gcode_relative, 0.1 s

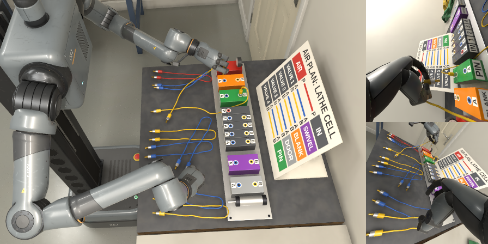R 436 -348 136, -1 0 -100, 57 82 0, 39, tips 17 9 116, 27 84 117, 6 44 75, -13 40 67. L 605 124 163, 77 13 -63, -45 81 -37, 0, tips 16 -34 107, 25 -57 109, 6 -45 63, -14 -43 56. Base. Camera 451 -737 1137, -2 54 -84, 100 -4 -5

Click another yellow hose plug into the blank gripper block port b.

T1 G91 G1 X0.0 Y0.0 Z0.0 A0.0 B0.0 C0.0 S38.8
T2 G91 G1 X9.1 Y4.3 Z-0.1 A2.3 B-2.6 C-1.7 S0.0
